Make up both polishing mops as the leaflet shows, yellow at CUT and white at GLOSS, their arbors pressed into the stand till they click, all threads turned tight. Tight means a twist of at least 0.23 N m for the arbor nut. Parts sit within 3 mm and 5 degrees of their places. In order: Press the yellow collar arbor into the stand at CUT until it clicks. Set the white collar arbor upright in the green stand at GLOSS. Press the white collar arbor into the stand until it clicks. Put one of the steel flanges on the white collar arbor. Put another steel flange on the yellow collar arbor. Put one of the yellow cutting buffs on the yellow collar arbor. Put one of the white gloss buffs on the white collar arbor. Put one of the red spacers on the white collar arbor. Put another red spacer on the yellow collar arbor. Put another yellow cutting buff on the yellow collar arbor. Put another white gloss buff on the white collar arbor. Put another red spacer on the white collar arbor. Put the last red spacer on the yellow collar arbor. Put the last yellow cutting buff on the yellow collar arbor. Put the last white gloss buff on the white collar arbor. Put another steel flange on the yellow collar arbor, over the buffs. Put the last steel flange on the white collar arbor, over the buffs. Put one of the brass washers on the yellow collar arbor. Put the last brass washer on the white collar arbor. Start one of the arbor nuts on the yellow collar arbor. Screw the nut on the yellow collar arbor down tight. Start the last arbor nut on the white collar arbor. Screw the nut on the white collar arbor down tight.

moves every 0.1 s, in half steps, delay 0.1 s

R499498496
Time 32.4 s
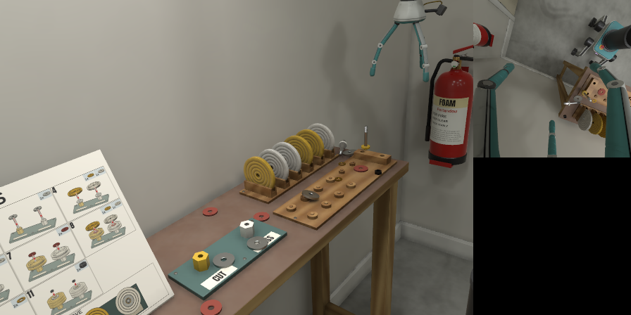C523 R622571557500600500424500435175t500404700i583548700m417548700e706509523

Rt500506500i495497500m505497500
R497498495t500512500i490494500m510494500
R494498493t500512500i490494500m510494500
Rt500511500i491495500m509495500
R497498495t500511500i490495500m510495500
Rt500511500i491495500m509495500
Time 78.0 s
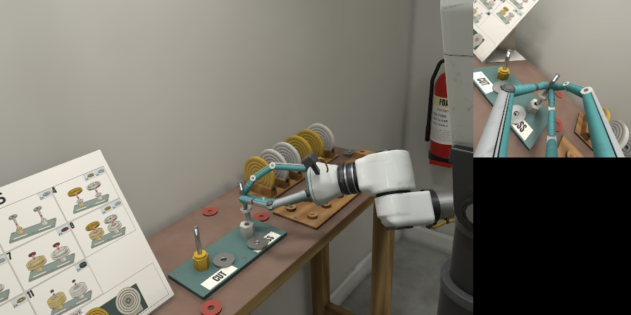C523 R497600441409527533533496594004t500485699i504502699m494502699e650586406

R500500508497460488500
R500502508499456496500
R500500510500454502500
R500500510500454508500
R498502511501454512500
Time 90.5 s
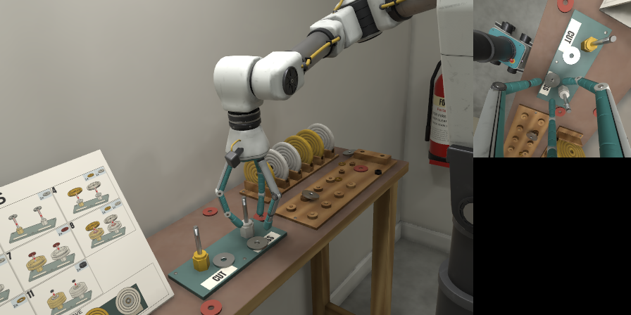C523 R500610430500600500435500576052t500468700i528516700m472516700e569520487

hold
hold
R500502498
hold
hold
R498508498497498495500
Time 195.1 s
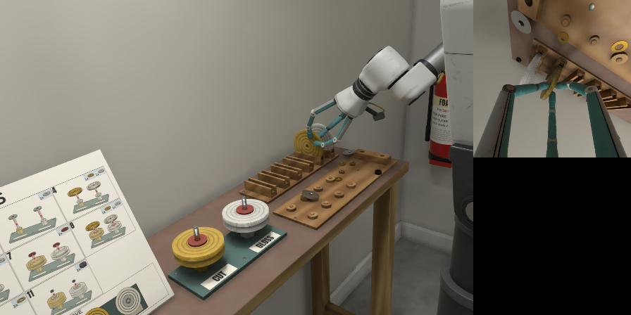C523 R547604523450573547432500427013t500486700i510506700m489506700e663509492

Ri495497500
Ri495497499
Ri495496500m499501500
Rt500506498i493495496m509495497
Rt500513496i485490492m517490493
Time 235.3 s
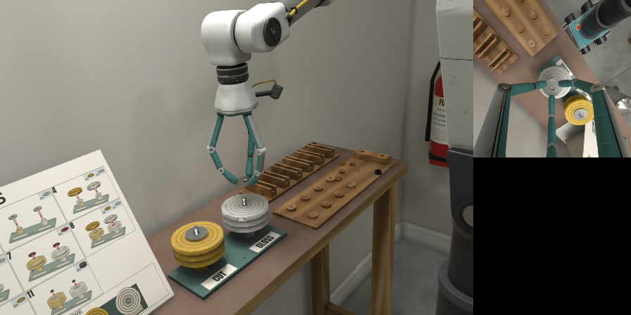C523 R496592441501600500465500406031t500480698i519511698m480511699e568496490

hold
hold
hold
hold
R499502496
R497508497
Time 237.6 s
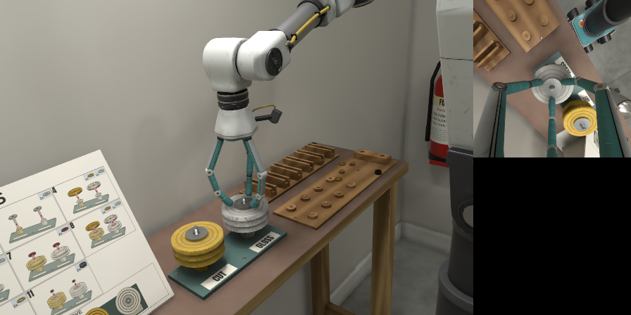C523 R495601440500600500466500406048t500469699i526515699m473515699e567501490

hold
R500482498
R504464501500502500500t500502500i498499500m503499500
R527446521500516500500t500507500i496498500m504498500
R556440547500532500500t500510500i496498500m504498500
R586454573500546500500t500504500i496498500m504498500e604468552
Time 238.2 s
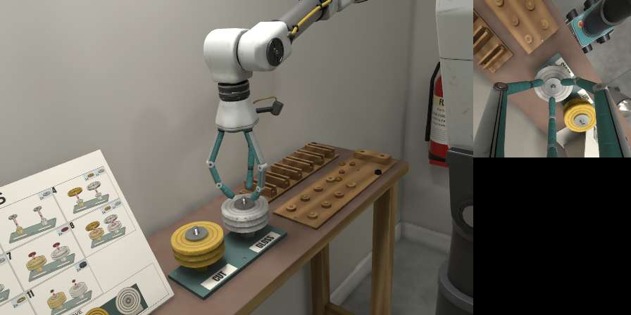C523 R497596442500600500462500407041t500474699i524514699m476514699e569499491

R609476590500552498500t500503500i496498500m504498500e628476557
R619500600500554498500i496498500m504498500
R621514602500554498500t500504500i496498499m504498499
R621522602500554500500t500501500i499499500m501499500
R621528602500552500500t500502500i496498499m504498499
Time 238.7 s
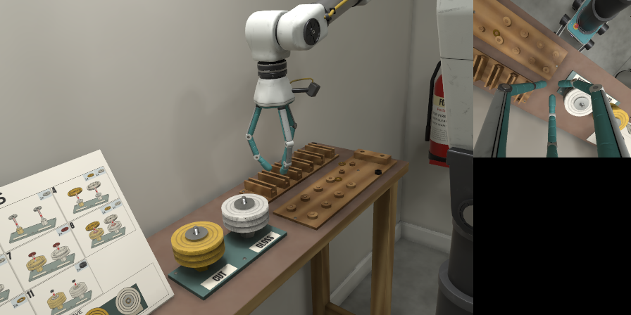C523 R520593463500600500430499429028t500480699i518510699m482511699e599496503

R621532600500552500500t500499501i500500501m500500501e655514514
R619538600502552498500e644516504
R617544599502552498500e638516495
R614552597502552498500e633520488
R609564592500554500500e623524482
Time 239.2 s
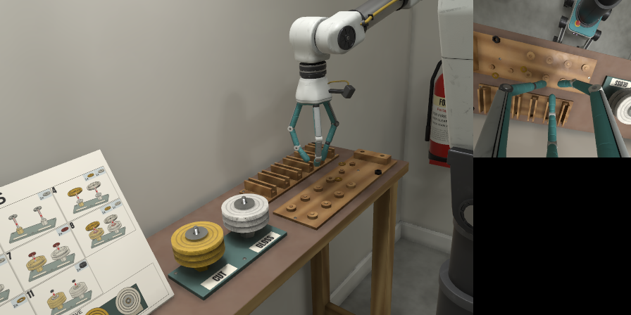C523 R542600481500600500411500455028t500479700i518510700m482510700e623498504

R599576582500552500500
R570574558500538500500
R540562532502522500500
R514538509
hold
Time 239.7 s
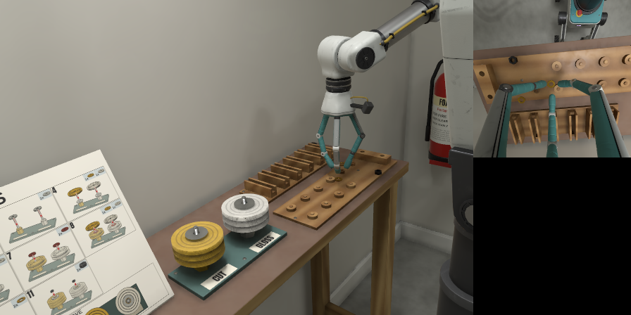C523 R558615495500600499402500481028t500479700i518510700m482510700e641505501

R498504498
hold
hold
hold
R499510496
R502520498
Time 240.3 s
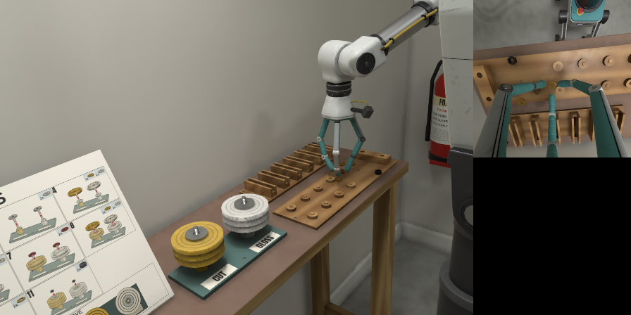C523 R557616495500600500402500482028t500479700i518510700m482510700e640505501

R502528498
R502524498
R500518498
R500512498
hold
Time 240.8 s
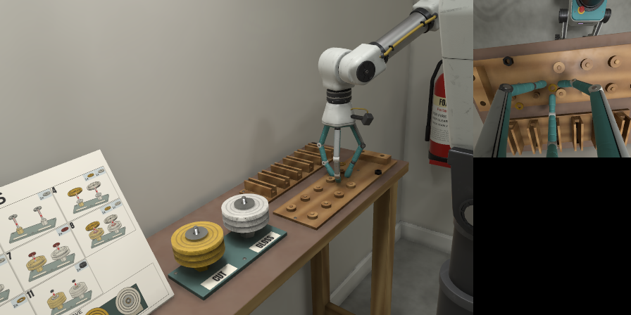C523 R557621495500600500402500482028t500479700i518510700m482510700e639507501

R499504496
Rt500504500i497498500m503498500
Rt500506500i495497500m505497500
hold
Rt500506500i495497500m505497500
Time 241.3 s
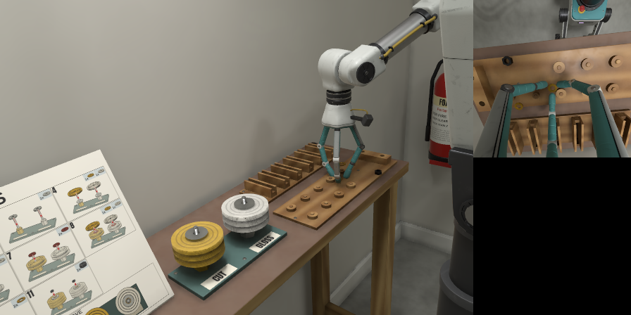C523 R557621495500600500402500482020t500483700i514508700m486508700e639507501

Rt500506500i495497500m505497500
Rt500506500i495497500m505497500
Rt500506500i495497500m505497500
Rt500506500i495498500m505497500
Rt500506500i495498500m506497500
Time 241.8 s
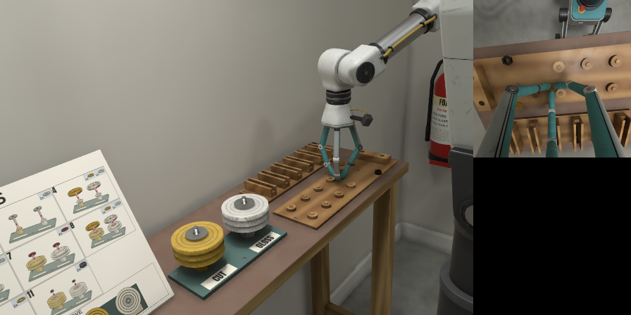C523 R557621495500600500402500481008t500490700i510505700m490505700e639507501

Rt500502499i498500499m502499499
Rt500506497i492496497m508496497
Rt500510495i487493494m513493494
Rt500513495i484491493m516491493
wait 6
R503502495
R503498495
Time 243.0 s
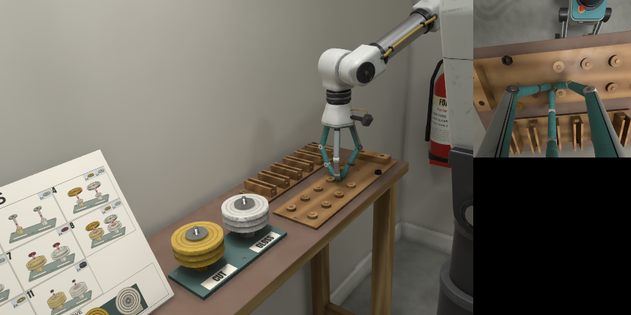C523 R557621495499600500402499481008t500491700i510505700m491505700e639507501

R501490496
R493472489500496498500
R481452478500490500500
R455436455500480500500e467470509
R429430432500472500500
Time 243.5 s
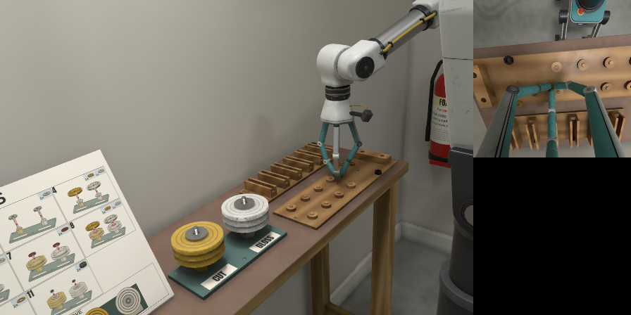C523 R555615493500600500403500477007t500491700i509505700m490505700e638505502

R409434414500466500500
R399440406500464498500
R396446401500464498500
R393450399500464500500e378480503
R395454397500466500500
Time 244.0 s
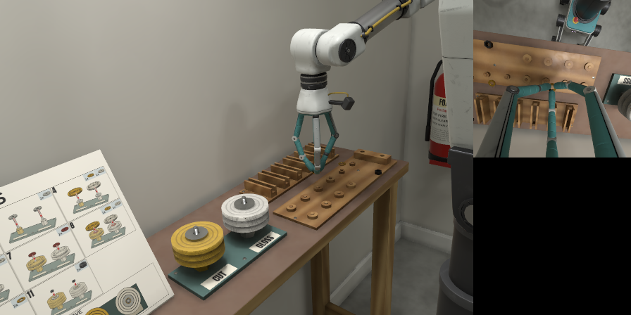C523 R538605477500600500410500457007t500491700i509505700m490505700e622502504

R393456397500466500500
R393458397500466500500
R393462397500466500500
R392464395498466502500e373488465
R393466397500466502500e373488457
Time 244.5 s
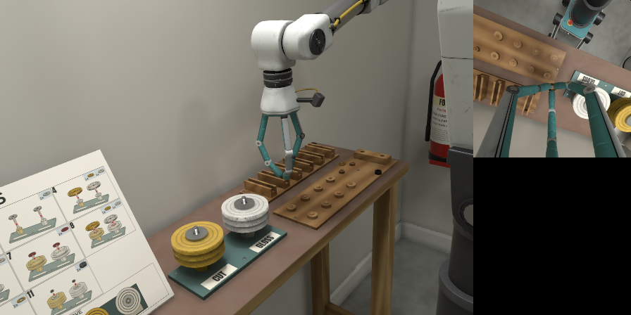C523 R514596455500600500424500435007t500491700i509505700m490505700e589498500

R393468397500466502500e374488449
R390470396500464500500e374488440
R390474394500464500500
R390476394500464500500
R390478394498464502500
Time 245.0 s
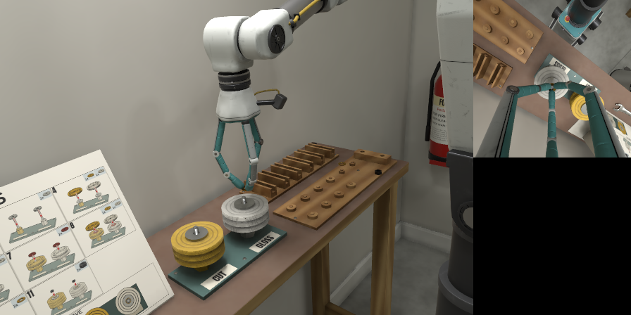C523 R495591437501600500440500420007t500491700i509505700m490505700e568496491

R392486395498462502500
R395504399498460502500e399512408
R406522409500462502500e407520406
R432532435500472502500
R465534463500484502500
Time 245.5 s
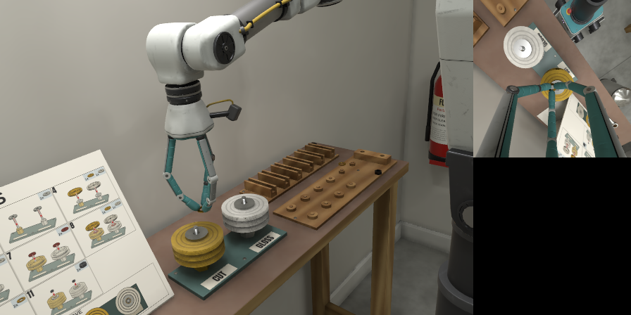C523 R472592417500600500464500407007t500491700i509505700m490505700e544499470

R489524486
hold
hold
hold
hold
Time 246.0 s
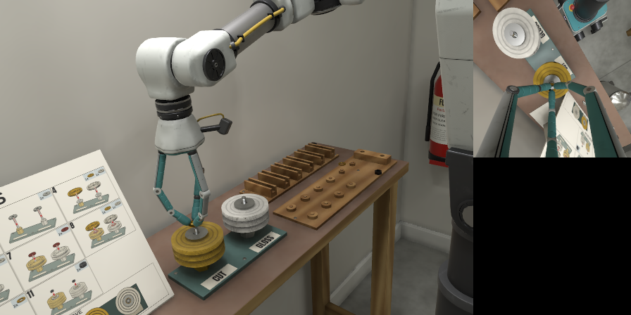C523 R471595415500600500467500406007t500491700i509505700m490505700e543501469

R504500499
R506502499
R506504499
R503506497
R502508498
R502508498
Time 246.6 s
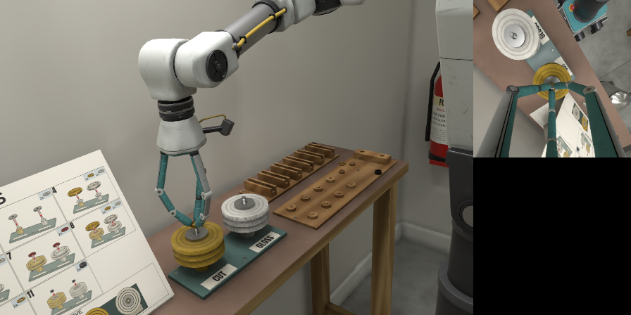C523 R472596415500600500467499406007t500491700i509505700m490505700e543502469

R500508498
R500506498
R500504498
hold
hold
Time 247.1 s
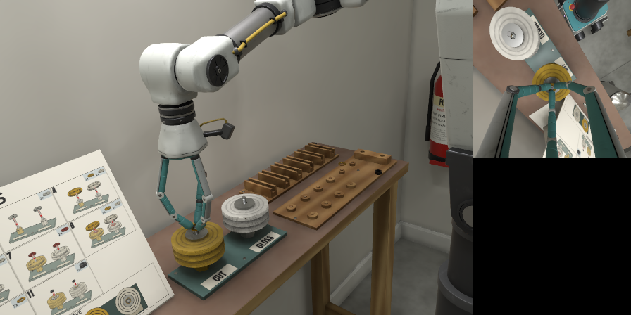C523 R472598415500600500467499406007t500491700i509505700m490505700e543502469

hold
R499500496t500511496i486492494m515492494
R499502496t500504498i493496497m507497497
Rt500495500i502501499m499502499
R502500498t500492500i505503500m495503500
R504484501502502500500t500492500i506504500m494504500
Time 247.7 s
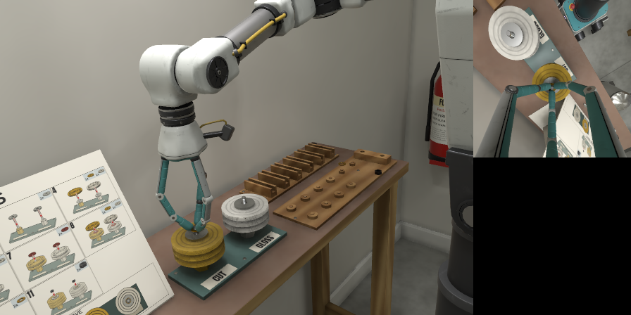C523 R472598415500600500467499406009t500489699i509505699m491505699e543503469

R513466511502506500500t500498500i503502500m497502500
R540456540500514500500t500498500i502501500m498501500
R570460574500522500500t500499500
R595474602500528498500e600474596
R606484613500530498500e609478594
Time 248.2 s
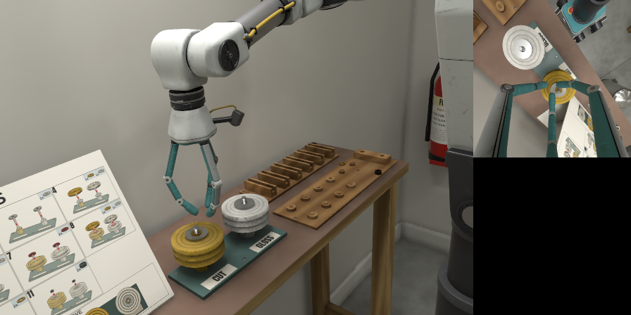C523 R480592425499600500457500410022t500482699i515509699m485508699e552498479

R608496615500528498500e617484590
R608500615500528500500e623488583
R608508615500526500500
R608508615500526498500
R608510613500526498500
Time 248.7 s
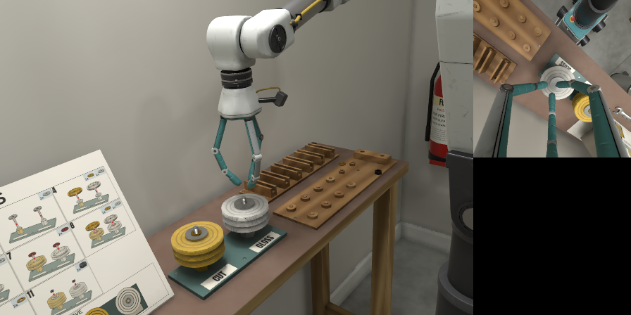C523 R499592446499600500442499418022t500482699i515509699m485508699e572496493

R608514613502526498500e636500547
R608516613502526498500e636498539
R606518613502526498500e638502530
R606522613500526500500e638508522
R606520613500526500500e643506515
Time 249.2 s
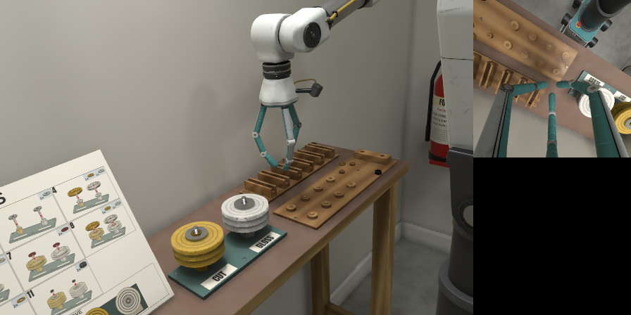C523 R523596472500600500427500431022t500482699i515509699m485508699e605497503

R608522613500526500500e635504506
R608524613502526500500
R606526613502526500500
R606530613502528500500
R604532614502528498500e607508484
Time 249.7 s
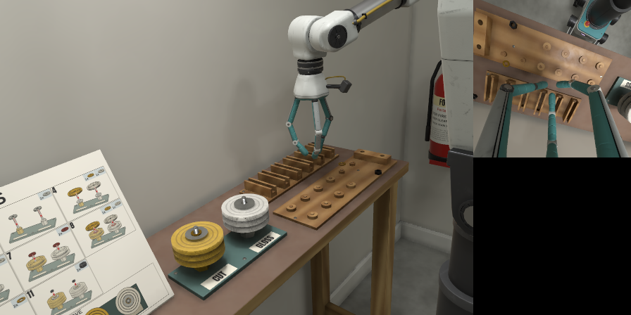C523 R542600493499600500417499444022t500482699i515509699m485508699e626498504

R603538612502528498500e590512482
R598548607500530500500e580512480
R592558598500528500500
R567560571502522500500
R539554538502514500500
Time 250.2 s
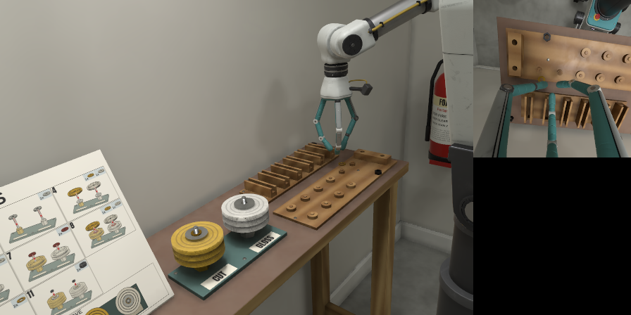C523 R563611516500600499407499462022t500482699i515509699m485508699e645501500

R513534513
hold
hold
hold
hold
R499508496
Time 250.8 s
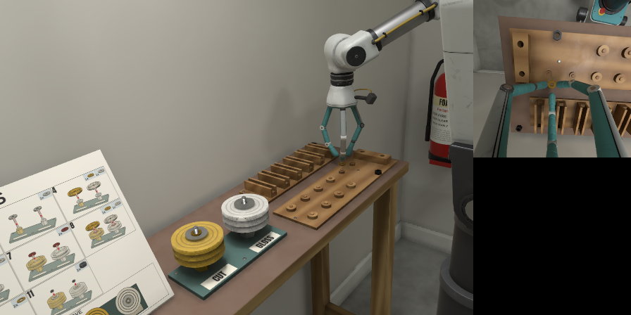C523 R565616518500600500406500465022t500482699i515509699m485508699e646503500

R500518498
R502524498
R502524498
R500516498
R500512498
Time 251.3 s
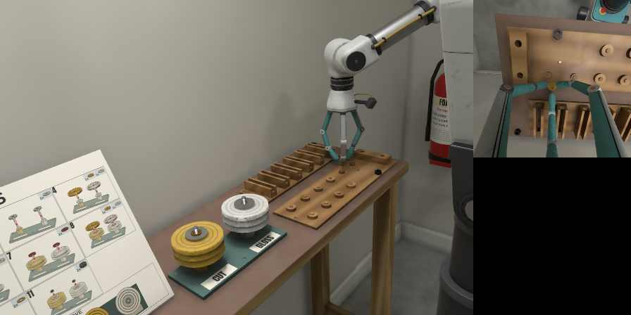C523 R565620518500600500406500465022t500482699i515509699m485508699e644505500

hold
R500504498
hold
Rt500504500i496498500m504498500
hold
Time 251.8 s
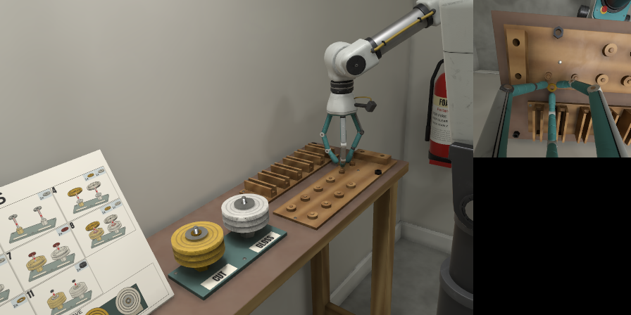C523 R565621518500600500406500465022t500482699i515508699m485508699e644505500

Rt500504500m504498500
Rt500504500i496498500m504498500
Rt500504500m504498500
Rt500504500i496498500m504497500
Rt500504500i496498500m499500500
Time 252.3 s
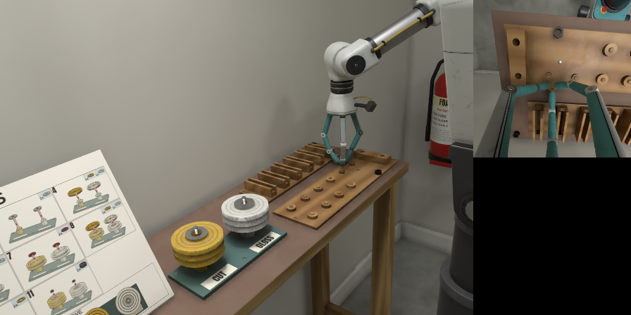C523 R565621518500600500406500465009t500489699i510506699m491505700e644505500

Rt500499500i496498500
R501502496t500503499i496498498m505498498
Rt500507497i491494496m511494496
Rt500511496i487492494m516491494
hold
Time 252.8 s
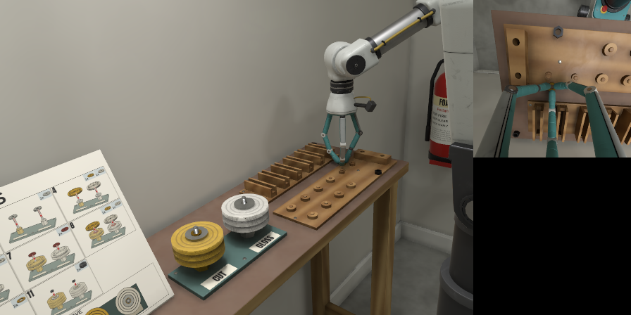C523 R564621518500600500406500465008t500490699i509505699m491505699e644505500

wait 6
R501500496
R501498496
R501494496
R501486496
R495468489500496500500t500509497i489493496m513493495
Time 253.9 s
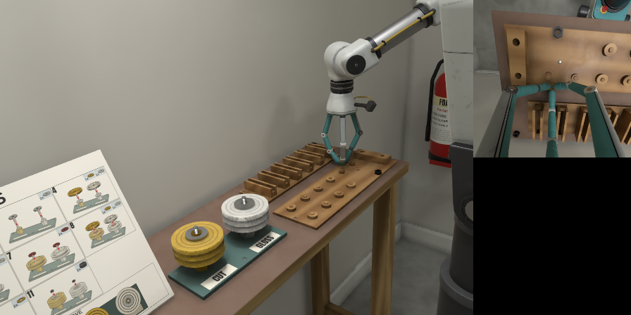C523 R565621518500600500406500465008t500490699i509505699m492505699e644505500

R483448479500492500500t500507498i491495497m510494496
R460434452500484500500
R437428428500480498500e470474511
R417430406500476498500e450474515
R409436398500474498500
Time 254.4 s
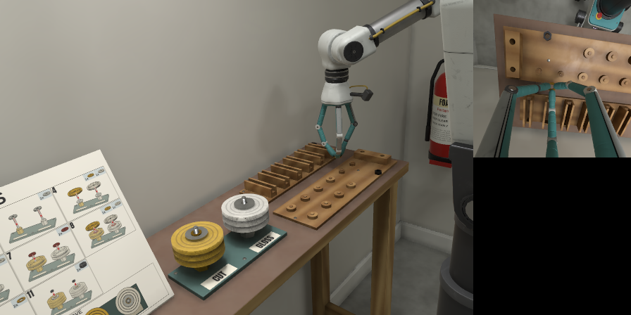C523 R556609509500600500410500456008t500490699i509505699m492505700e641501501

R408442392500474500500
R405448390500474500500
R405450388500474500500
R403454389500474500500e399482508
R403458387500474500500
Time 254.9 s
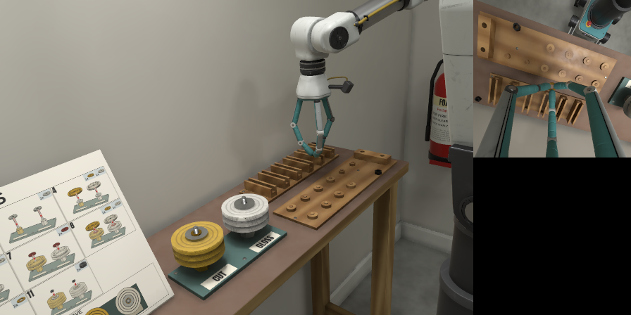C523 R540600490500600500418500442008t500490699i509505699m492505700e627499504

R403460389500474500500
R403464387498474500500
R403466387498474500500
R403468387498474500500e374490477
R400472385500474500500e375490471
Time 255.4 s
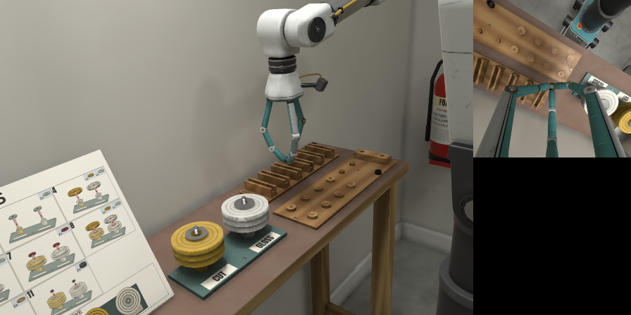C523 R520593468500600500430500429008t500490699i509505699m492505699e604496503

R400476385500474502500e370490462
R400484385500472502500
R405502390500472502500
R414518401500472500500
R441530429500478500500
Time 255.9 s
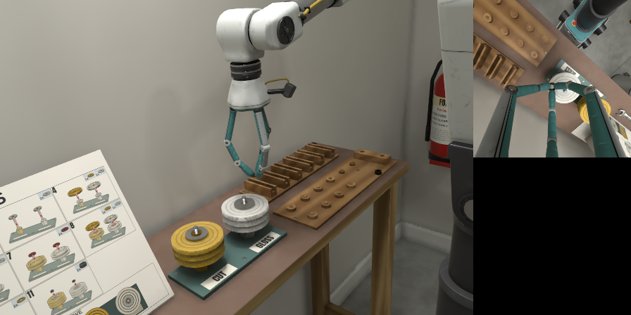C523 R501590447500600500445500417008t500490699i509505699m492505699e578495496

R468532458
R490524484
hold
hold
hold
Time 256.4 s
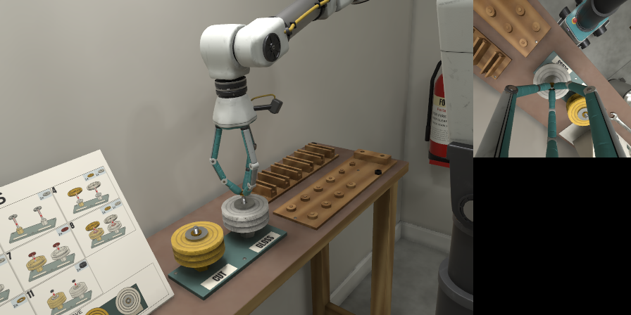C523 R495595440500600500451500413008t500490699i509505699m492505700e568500490

hold
R497502497
R497508497
R497510497
R497510497
R500508498
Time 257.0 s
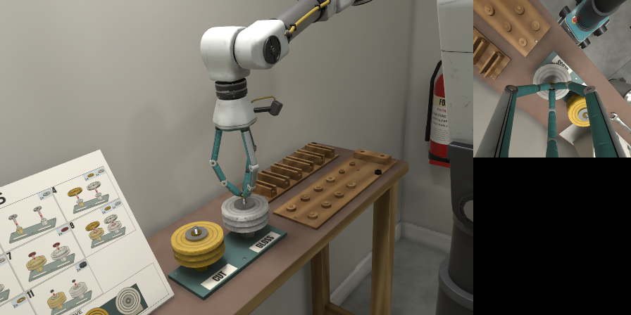C523 R495596440500600500451500413008t500490699i509505699m492505699e568500490

R500508498
hold
hold
hold
hold
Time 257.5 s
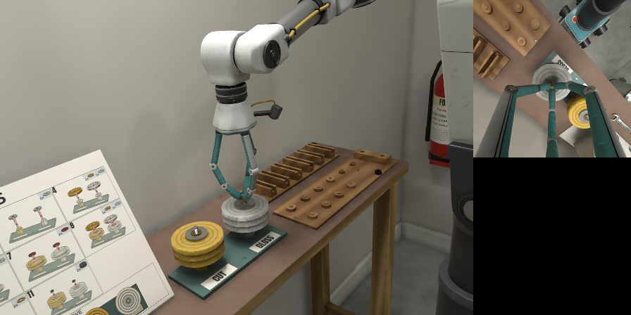C523 R495598440500600500451500413008t500490699i509506699m492505700e568501490

Rt500506498i492495497m509495497
R500500498t500501499i497498498m503498498
R500502498t500496500i503501500m497502500
R502500498t500494500i505503500m494503500
R504484499500502500500t500494501i506503501m493504501
R513466505i503502500m497502500
